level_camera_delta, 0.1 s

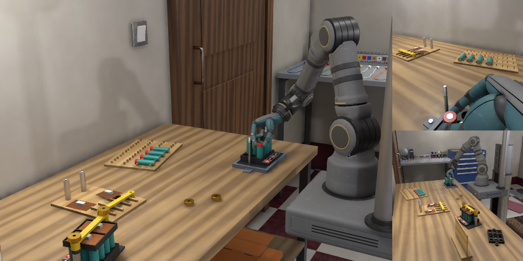R 181 499 1426, -21 71 -68, -96 0 29, 7, tips 13 24 104, 13 50 106, 5 38 53. Base. Camera 573, -1 30 95, 100 3 0

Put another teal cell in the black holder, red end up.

R500499500500500500501t500498500i500501500 B500500500
